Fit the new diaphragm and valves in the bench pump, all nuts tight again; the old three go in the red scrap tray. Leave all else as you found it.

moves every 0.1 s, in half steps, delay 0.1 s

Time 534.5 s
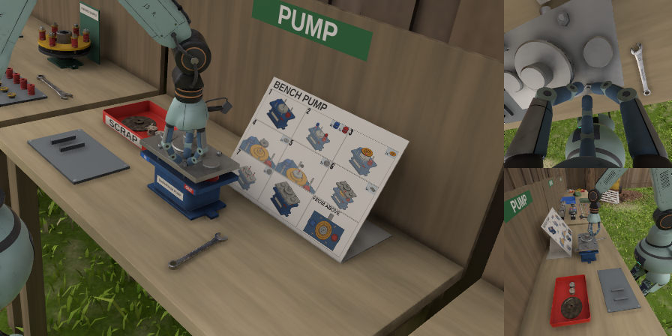C528 R479649535501600509522508403015t500484646i513507647m486507646e416530506

R500500500499388490500
R500500500499388490500
R500500500499390492500m500501500
R500500500499388492500
R500500500499390490500
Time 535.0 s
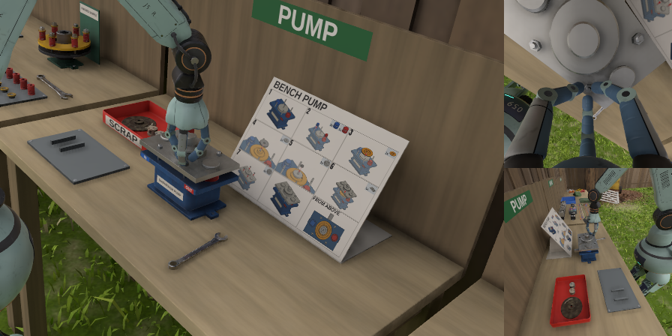C528 R479649535500600509595503470015t500485647i513507647m486508646e416530506

R500502500499390490500
R500500500499388490500i500501500
R502500500499388490500
R500500500499388490500
R500500500499390490500
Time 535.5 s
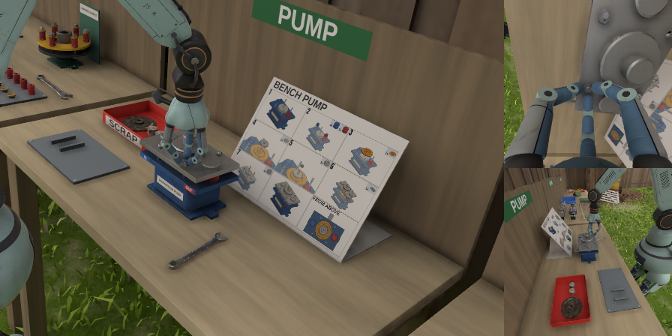C528 R479649535500600509574494568015t500485647i513508647m486508646e416530506

R500500500499388490500
R500500500499388490500
R500502500499390490500
R500502500499390490500
R500504500499388490500
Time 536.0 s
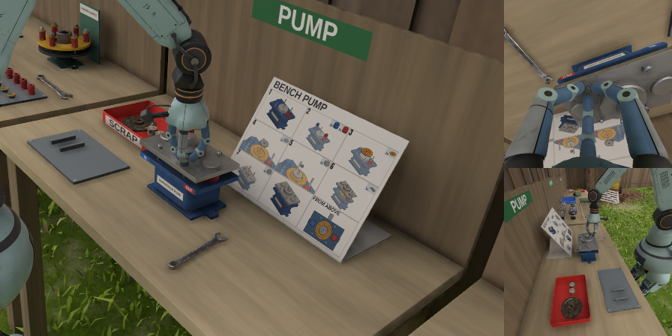C528 R479649535500600509488491599015t500485647i513508647m486508646e416530506

R500504500499390490500
R500506500499392490500
R500508500499418492500
R500510502500448496500
R498508502500474498500
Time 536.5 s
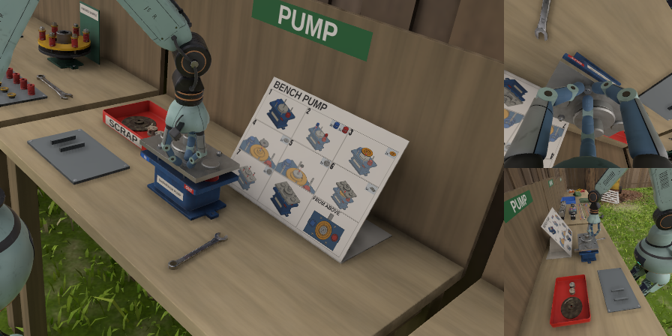C528 R479651535500600509418495557014t500485647i513508647m487505645e417531506

R498508500
R498506500498500500500m500504502
R498506500m500505502
Rm500505502
Rt500505500i496497500m504502501
R498508500498508502500m505500501
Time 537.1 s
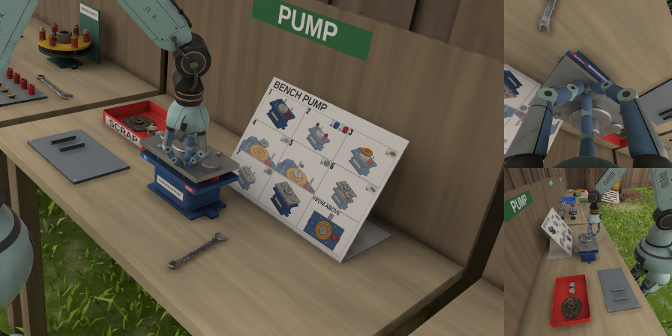C528 R479651535501600510417495556013t500486647i513508647m487505646e417531506

R498508500498518502500t500505500i495497500m505500500
R498506500498528502500t500502499i497499499m502500499
R498506500498538504500t500505497i494497496m506497496
R498506500499568508500m506496496
R498506500501598510500
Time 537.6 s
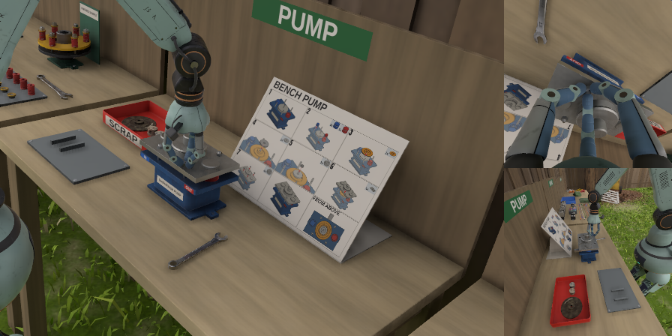C528 R479651535500600509448493585008t500488646i511506646m490505646e417531507

R498506500501610510500t500504498m505496497
R498506500501614512500
R498504502501614512500
R498504502501614510500
R498504500501614510500
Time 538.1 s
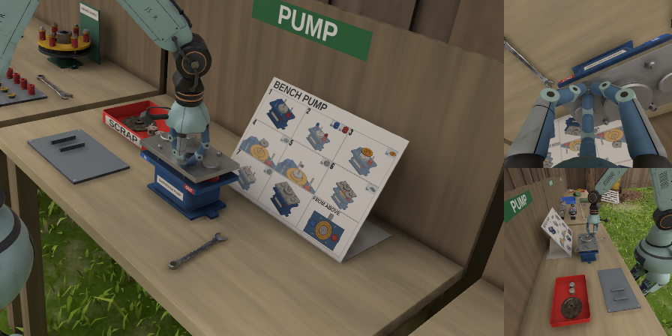C528 R479651535501600509538492592008t500488646i511506646m490505646e417531507

R498504500501616512500
R498504502501614512500i494498497
R498504502501614510500
R498506502501614510500i495502499m505495497
R498506500501614510500i497502500
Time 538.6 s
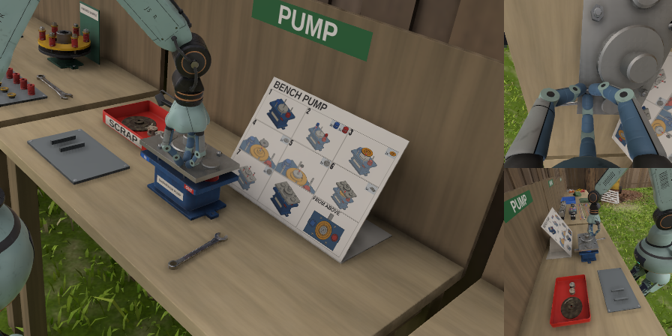C528 R479651535500600509600499502007t500488646i509506645m489505646e417531507

R500506500501614510500i497501500m505495497
R500506500501616512500
R500504500501614512500
R498504500501612510500
R498506500501614510500
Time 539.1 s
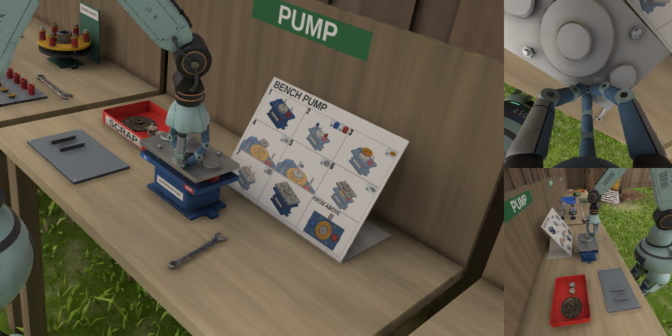C528 R479651535500600509552507415008t500488646i510506646m489504646e417531507

R498506500501614510500
R500504500501614510500
R498504500501614510500
R498506500501614512500
R498506500501614512500i496499499m506496497
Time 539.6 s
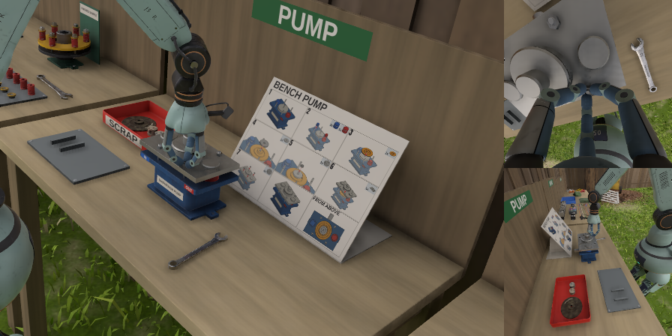C528 R479651535500600509461508408008t500488646i510507646m489504646e418531507

R500504500501614510500
R498504500501608510500
R498504502501568506500
hold
R500504500500506502500
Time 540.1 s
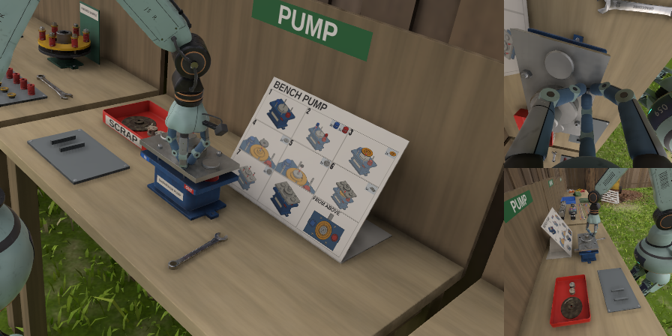C528 R479651535501600509410505456007t500488646i510507646m489503646e417531507

hold
hold
R498498500500494500500t500503499i498499499m504498498
R498494500500480498500t500501500i499499500m501499500
R500494500499446494500t500499500i501501500m498501500
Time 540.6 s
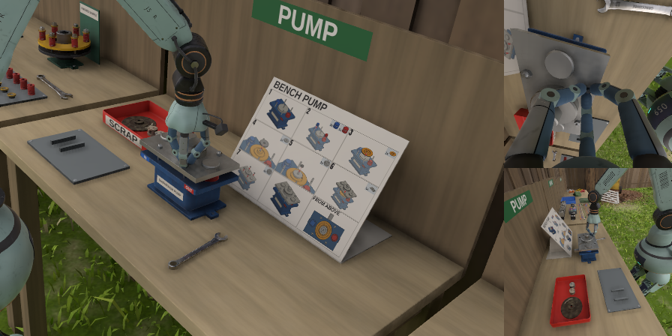C528 R479650535500600509416505446005t500489646i509506646m491502645e417530506

R500494500499410492500t500496500i503502500m496503501
R500494500499392490500
R500496500499390490500i502501500m498503501
R500498500499388490500
R500500500499390490500i501500501m499502501
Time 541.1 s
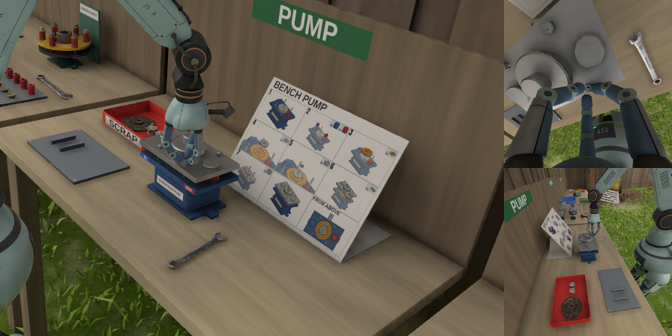C528 R479649535500600509501509400013t500485646i512508646m488506646e416530506

R500500500499390490500
R500500500499388490500i501500500m499502500
R500500500499388490500
R500500498499388490500t500499501
R500500500499388490500
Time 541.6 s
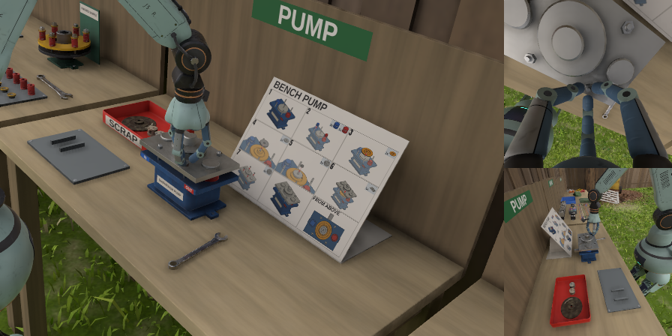C528 R479649535500600509582505442015t500485646i513508646m487508646e416530506

R500500500499390490500
R500500500499388490500
R500500500499388490500
R500500500499390490500
R500500500499390490500
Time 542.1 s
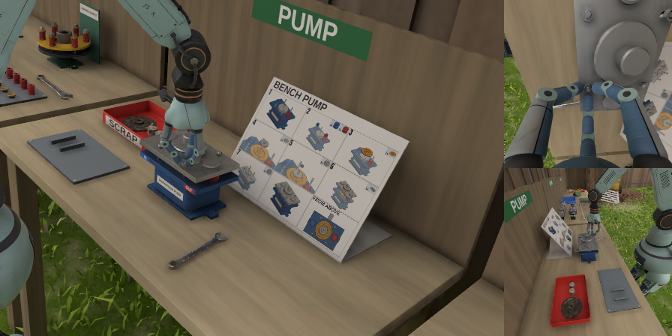C528 R479649535501600509586495551015t500484647i513508646m487508646e416530506

R500500500499388490500
R500500500497390490500
R500502500497388490500
R500502500499388490500
R500502500499388490500
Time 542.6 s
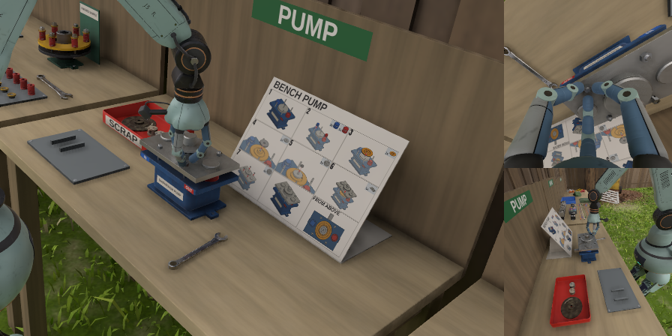C528 R479649535500600509509491599015t500484647i513508646m487508646e416530506

R500502500499390490500
R500504500499390490500
R500506500499394490500
R500510500499420494500
R500512502500448496500
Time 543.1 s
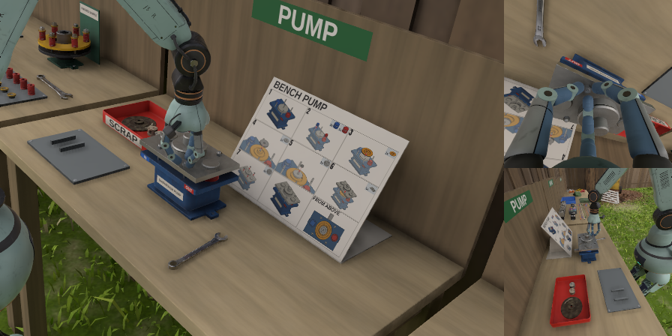C528 R479651535500600509424494565015t500484647i513508646m487507646e417530506

R500508502500474498500m500501501
hold
Rm500504502
Rm499505502
R498508500496502500500t500506499i496498500m504502501
R498508500496508500500m504500501
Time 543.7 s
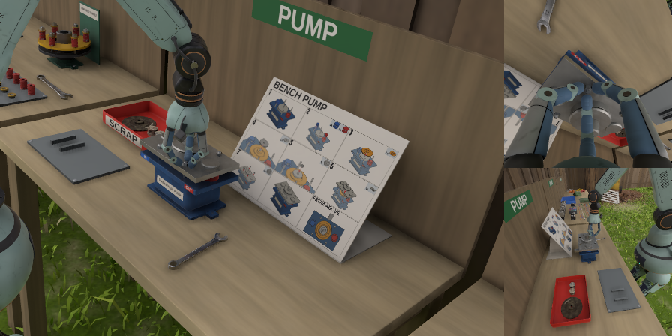C528 R479651535500600510417495556013t500484647i513508646m488505646e417531506

R498506500498516502500t500506500
R498506500498528504500t500501500i500499500m501501500
R498506500498540504500t500504498i496497497m505498497
R498506500499568506500i494497497m506496496
R498506500501596510500
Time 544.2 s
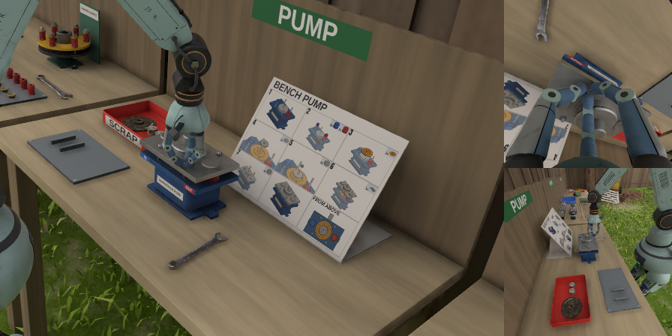C528 R479651535501600509434494575008t500488647i511506646m491506646e417531507

R496506500501612512500t500504498m504496498
R498506500501614512500
R498506500501616510500
R498506500501614510500
R498506502501612512500
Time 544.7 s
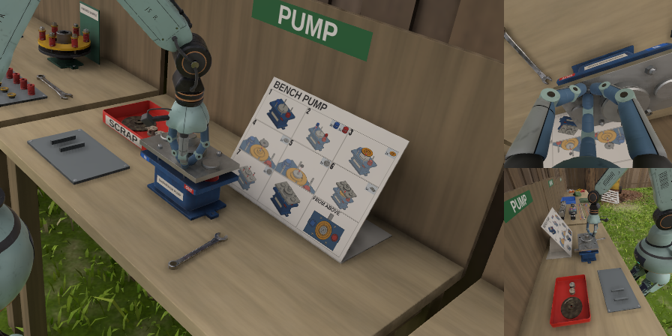C528 R479651535501600509530492595007t500489646i510506646m491505646e417531507

R498506502501612512500
R498506502501614510500
R498506502501616510500
R498506502501614510500i497502499m504495497
R498506500501614512500
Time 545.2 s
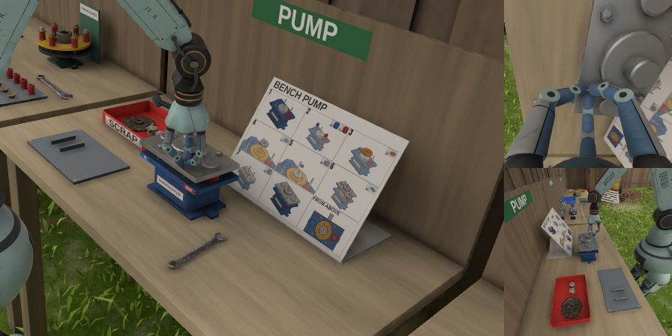C528 R479651535501600508599498513006t500488646i509505645m490505646e417531507

R498506500501616512500
R500506502501614510500i498500499m504496498
R500506502501612510500
R498506502501616510500
R500506502501614510500
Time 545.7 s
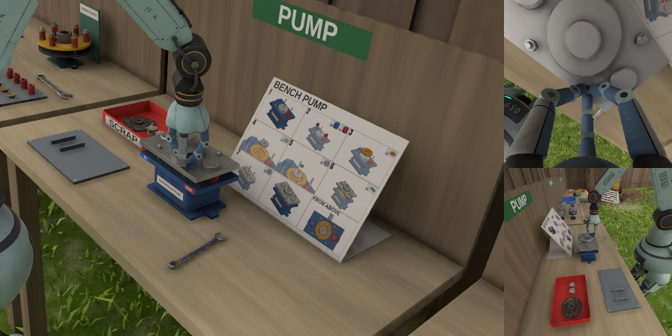C528 R479651535500600509560507421006t500489646i509506645m490504646e418531507

R500506500501614510500
R500506500501614510500
R500506502501614510500
R500506502501614510500
R500506500501616510500
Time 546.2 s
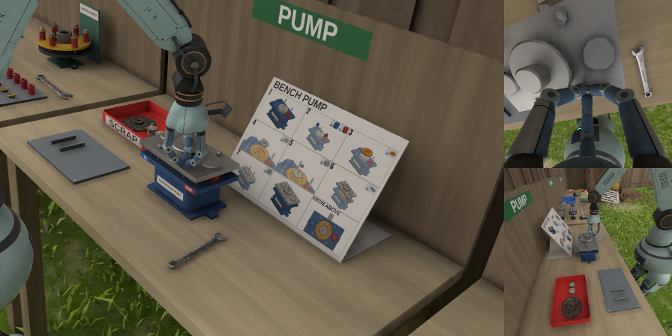C528 R479651535500600509462508408006t500489646i509506645m490504646e418531507

R500506500501616510500
R500506500501608510500
R498506500501568506500
hold
Ri498501500
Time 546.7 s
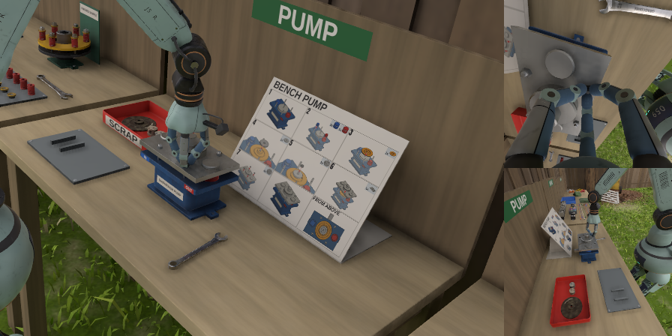C528 R479651535501600509410504456005t500489646i509506645m491503646e417531507

R500506500
R500504500i499501500m503498498
R500496500t500501500i499500500m501499500
R500488500500500500500t500499500i501500500m499501500
R498482500500482500500t500496500i503501500m496502501
R498482500498460498500t500495500i502501500m496503500
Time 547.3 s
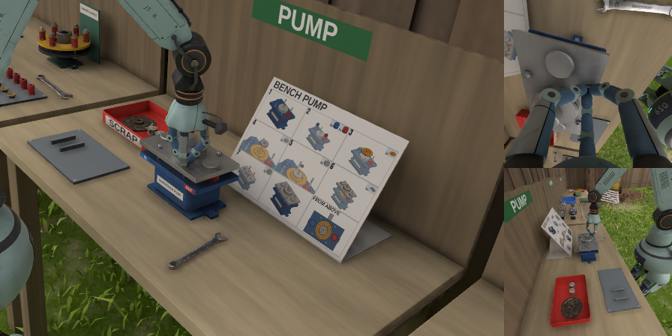C528 R479649535500600509411504454005t500489646i510506645m491503645e416530506

R500486500497432494500i503501501m496503501
R500486502497408492500i502501501m497503501
R500486502497398492500i502501501
R500484504495396493500
R501482508495396495500i501501501
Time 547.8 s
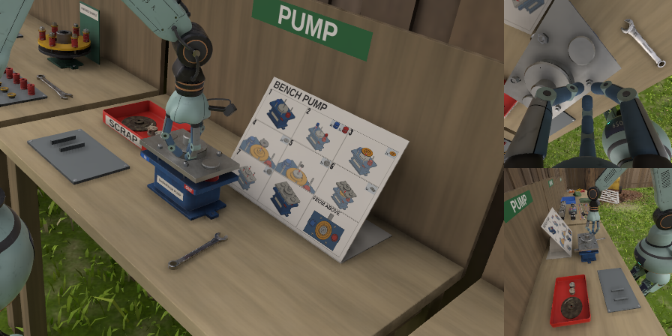C528 R479645535500600507467506406014t500485646i513507646m486507646e414529506

R501482510497398494500m500501500
R500482514497396494500
R500482518496396497500
R501482522496396497500
R501486526498396496500
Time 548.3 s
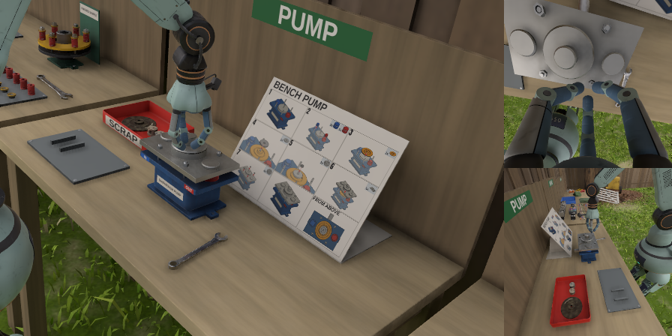C528 R479640540500600503567502426016t500485646i514508647m486508646e413529507

R502488530498396496500
R502490532496398498500
R502494534496398498500
R500496534498396498500
R502496534498396498500t500499501
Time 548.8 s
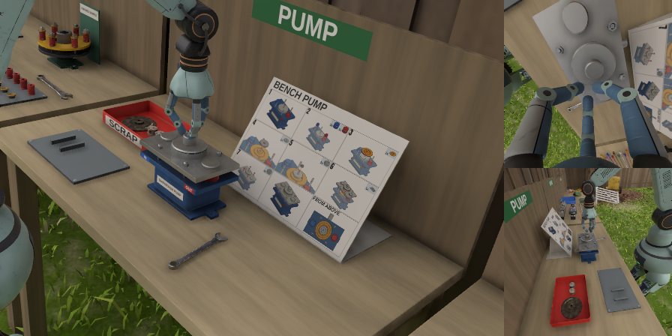C528 R479638548500600501600500504016t500485646i514508647m486508646e414530510

R500498534496396500500
R502500534496396500500
R502502534496396500500
R502502534496396502500
R500504534496398502500
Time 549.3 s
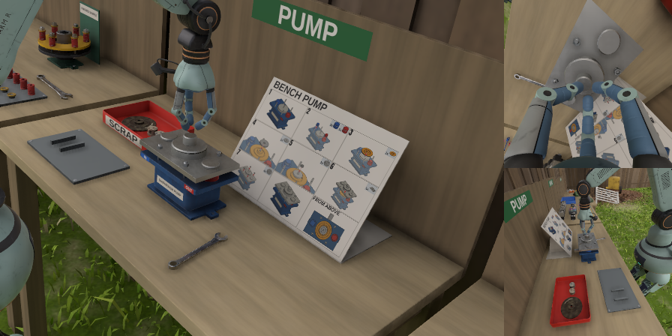C528 R479637558500600498544502590016t500483647i514508647m486508646e417533515

R500504534498398502500
R500506534498398502500
R502510532497396504500
R501514528497396504500
R501516526498394504500
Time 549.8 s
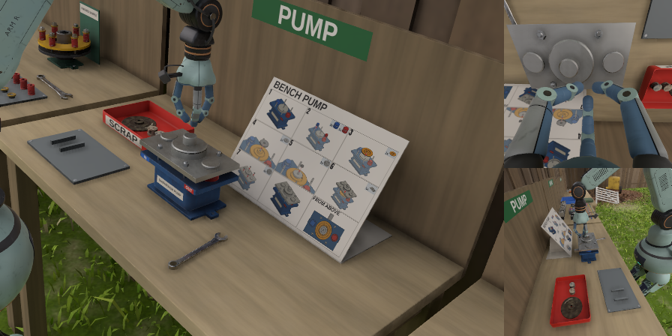C528 R479640566500600495450504587016t500484647i514508647m486508646e420536520

R501516522498396504500
R500518518497396504500
R502518514497396506500
R501520508497396506500
R501518506497396506500
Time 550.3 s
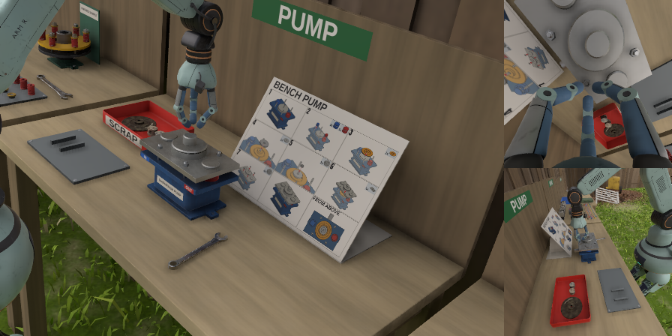C528 R480644571500600493400500508016t500484647i514508647m486508646e422540525

R500516504497396508500
R500514502497404508500
R500518500498440504500
R500522498
R500520498
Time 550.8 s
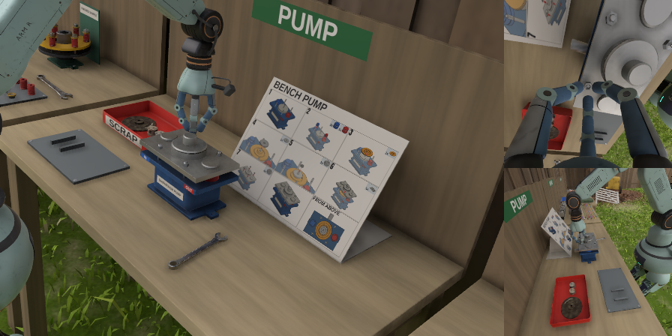C528 R480649571500600491416495445016t500484647i514508647m486508646e424542527

R500514498500500500500
R500508498
hold
Ri502501500
hold
R500504500502502500500t500506499i501501500m504498500
R500504500502508500500t500506500i502501501
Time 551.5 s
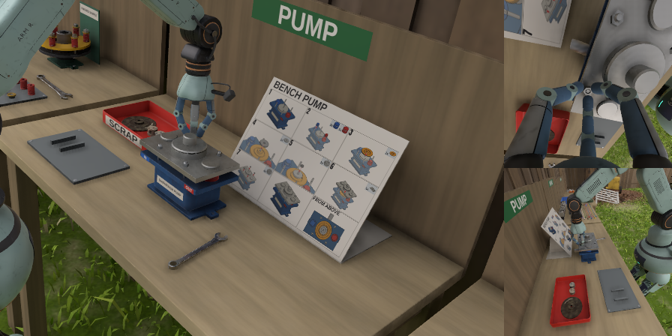C528 R480651571500600491417495445015t500484647i513507646m486508646e425542527

R500504498502516500500t500506500m504498500
R500504498500526498500t500499500m504497500
R498504498500540496500t500503498i500501500m501499499
R498504498501568494500t500506497i495500498m505496497
R498504498501594494500
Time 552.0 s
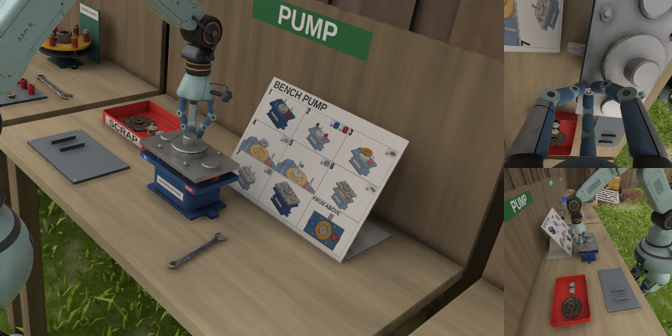C528 R480651571500600491403498476010t500487647i514505645m490506647e425542527

R498502498501606492500
R498502498501608490500
R498502498501610490500
R498500498501612492500
R498500498501610492500
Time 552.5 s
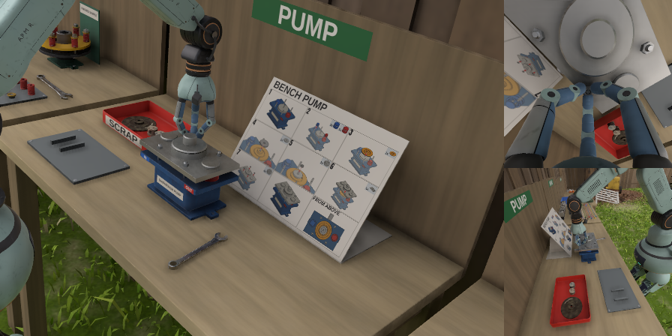C528 R480651571500600491428506569009t500487647i512506645m490506646e425542527

R496502500501608492500
R496502500501610492500
R496500500501612492500
R496500500499610492500
R496502500499610492500i498499500m506497497
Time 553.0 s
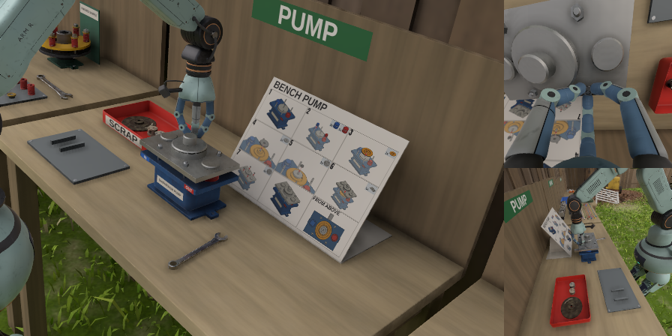C528 R480651571500600491520509598009t500488647i511507645m489506647e425542527

R498502502501610490500
R498500502501610490500
R496500502501610492500
R498500502501610492500
R498500502501610490500
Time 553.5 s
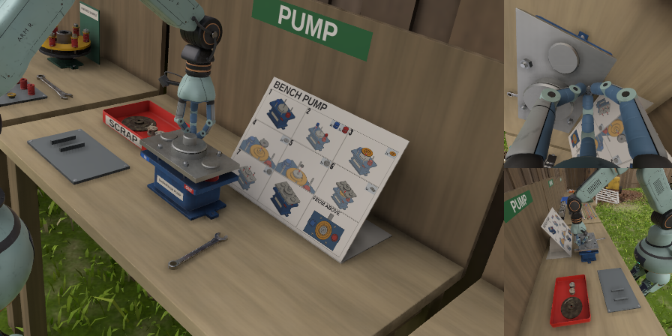C528 R480651571500600491594503534009t500488647i512507646m489506647e425542527

R498500502501610490500
R498500502501612490500i498497499
R500500502501610492500
R500502502501610492500
R500502500501608490500
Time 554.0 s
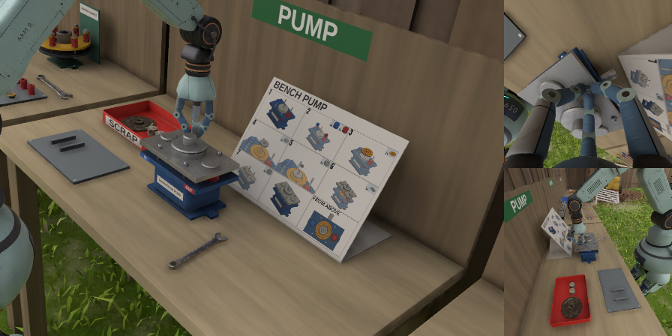C528 R480651571500600491579495438009t500489647i513506646m491509647e425542527

R500504500501610490500i497499498m503492497
R500502502501608490500
R500502500501610492500
R500502500501608492500
R500502500501608490500
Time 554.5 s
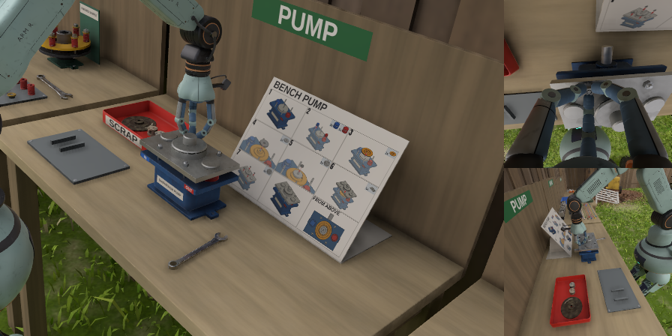C528 R479651571499600491498491400009t500489647i513507646m490507647e425542527

R500502500499600490500t500504498i495498498m505494496
R500502498499564494500
hold
R500502498500504500500
hold
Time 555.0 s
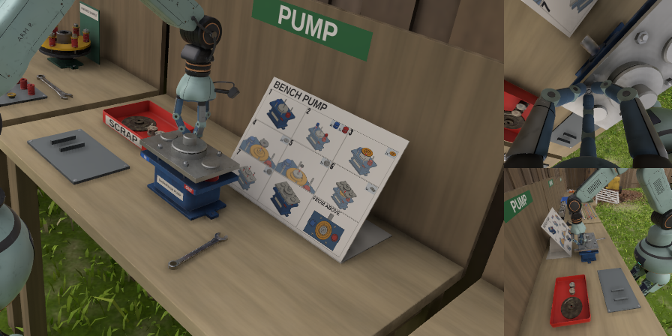C528 R480651571500600491443493418009t500488647i513506646m491506646e425542527

R500500498t500503499i496499498m503496498
R500496500500492500500t500501499i499500499m501499499
R500490500498478502500t500499500i501501500m499501500
R500490500499444506500t500498500i502501501m498501500
R500494500499408508500i502501501
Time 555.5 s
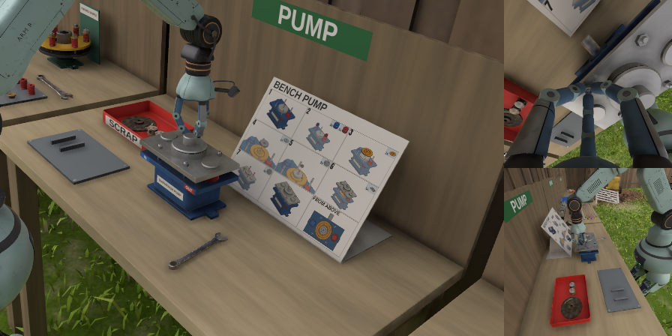C528 R480650571500600491454492412010t500487647i513507646m490506646e424542527

R500496500501392508500t500499500i499499500m499501500
R500496500501390510500t500499500i499500500m499501500
R500498500499388510500m498500500
R500500500499386510500t500499500
R500500502499388510500
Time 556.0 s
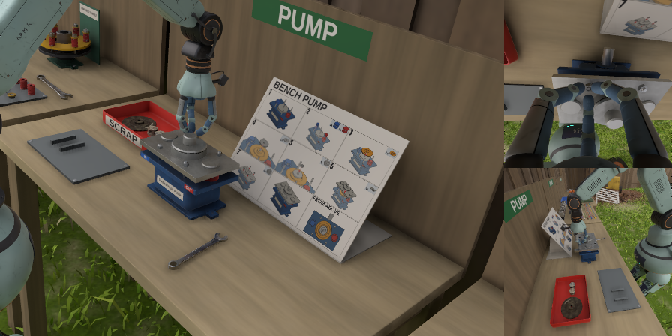C528 R480649571500600491550493414014t500485647i513507646m488507646e424541526

R500500500499390510500
R500500500499388510500
R500500500501386510500
R500500500501388510500
R500500500499390508500
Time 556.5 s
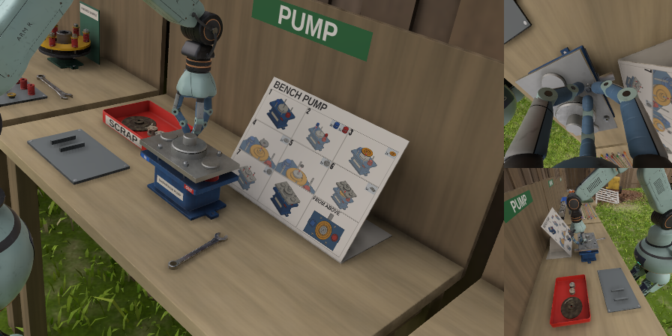C528 R480649571500600491599501511014t500485647i513507646m487507646e424541526

R500500500499388508500
R500500500499390510500
R500500500499390510500
R500500500499388510500
R500500500499388510500
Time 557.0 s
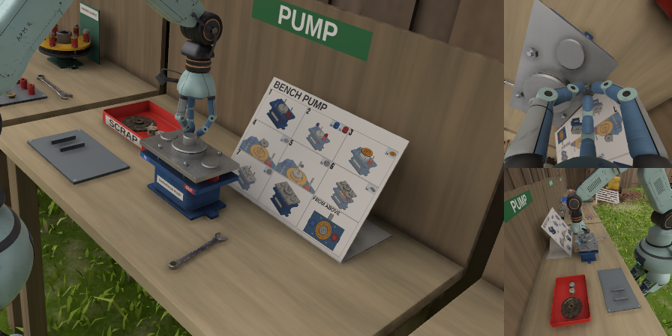C528 R479649571500600491540508591014t500485647i513507646m487507646e424541526

R500500500499390510500
R500500500499388510500
R500500500501390508500
R500502500501388508500
R500504500499386510500
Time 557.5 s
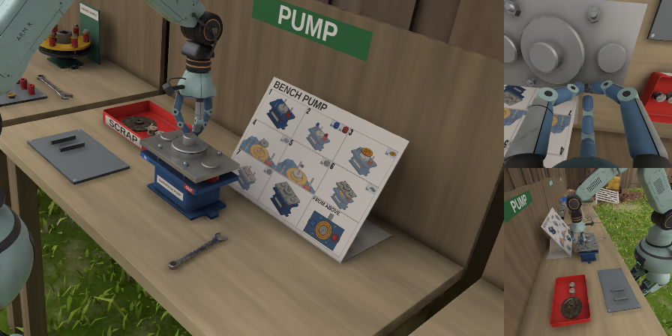C528 R480649571500600492450507586014t500485647i513507646m487507646e424541526

R500504500499388510500
R500504500499394508500
R500508498499418506500
R500512498498448504500
R500510500500476502500
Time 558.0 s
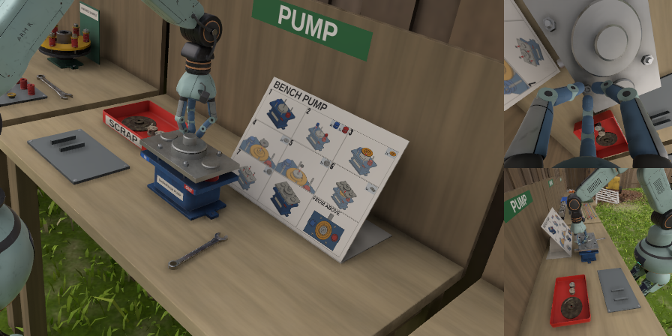C528 R480651571500600491401501515014t500485647i513507646m487507646e425542527

R500504500
Rm499501501
R500500500500500500500
hold
Rt500506500i496498501m503499501
R500502500500508500500
R500502500500516500500t500501499i495498500m504498500
